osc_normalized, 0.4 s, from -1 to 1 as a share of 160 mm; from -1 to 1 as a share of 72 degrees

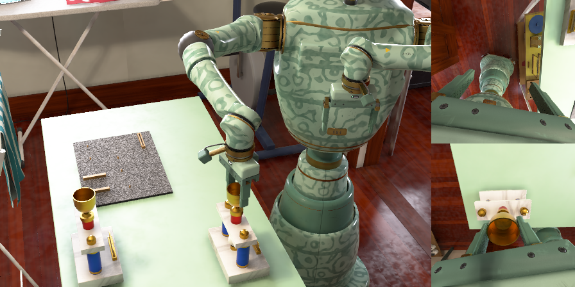R 563 -301 212, 0 0 -100, -85 -52 0, 53. L 349 -16 282, 0 0 -100, 0 -100 0, 110. Base. Camera 1662 -313 1139, -82 -3 -58, -5 100 1

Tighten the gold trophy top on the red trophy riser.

[0.000, -0.001, 0.005, 0.001, 0.006, -0.104, -0.16, 0.000, 0.000, 0.000, 0.000, 0.000, 0.000, -1.00, 0.000, 0.000, 0.000]
